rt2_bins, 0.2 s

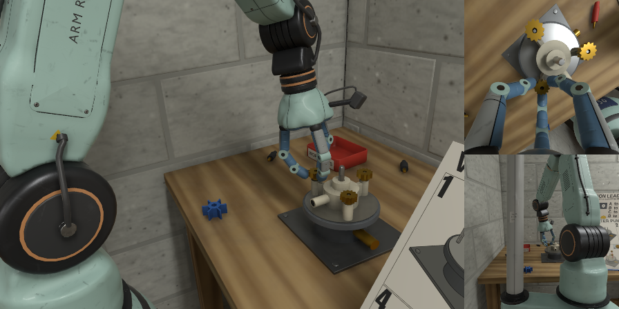R 360 161 109, 12 -15 -98, -85 -53 -2, 21, tips 0 -19 146, 18 8 148, -14 10 145. Base. Camera 119 -375 421, 16 89 -42, 97 -21 -9

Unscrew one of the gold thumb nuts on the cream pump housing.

0 127 129 133 135 120 70 208 128 124 128 132 131 129 124 130 129 128 128 128
